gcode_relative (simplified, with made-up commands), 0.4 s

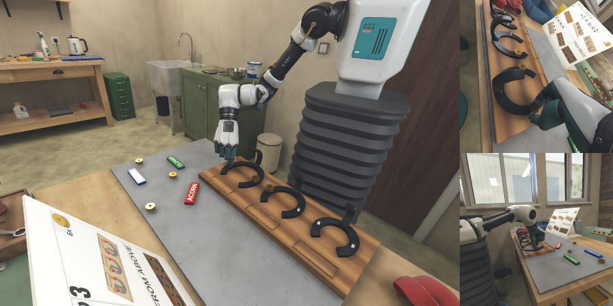R 373 -284 53, 0 0 -100, 85 53 0, 9, tips 12 29 124, 15 62 125, 7 44 65, -10 41 58, -21 40 53. Base. Camera 910 48 447, -73 -46 -50, -55 83 5

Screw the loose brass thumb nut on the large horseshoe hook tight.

G91 G1 X-0.5 Y-0.2 Z0.7 A-0.1 B-0.1 C-15.8 S0.0
M100 (thumb) 1.2 6.6 -4.1
M100 (index) 0.9 -6.0 -3.3
M100 (middle) 0.1 1.0 -0.9
M100 (ring) 0.1 1.0 -0.8
M100 (little) -0.4 0.9 -1.0
